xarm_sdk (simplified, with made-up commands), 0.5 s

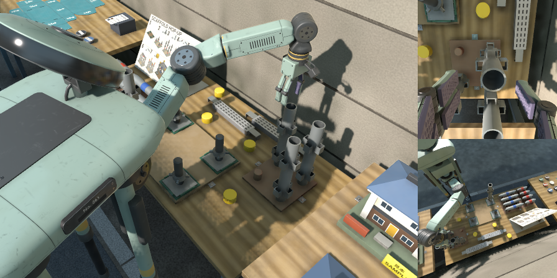R 767 -263 1044, 0 0 -100, 95 -32 0, 72. Base. Camera -206 -553 1770, 61 39 -69, 54 -84 0
arm.set_servo_cartesian([766.7, -263.4, 1043.6, -179.8, -0.2, 71.1])
arm.set_gripper_position(512)
base.move(0.0, 0.0, 0.0)

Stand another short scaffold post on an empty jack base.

arm.set_servo_cartesian([773.8, -274.3, 1035.6, -180.3, -0.1, 71.1])
base.move(0.0, 0.1, 0.0)
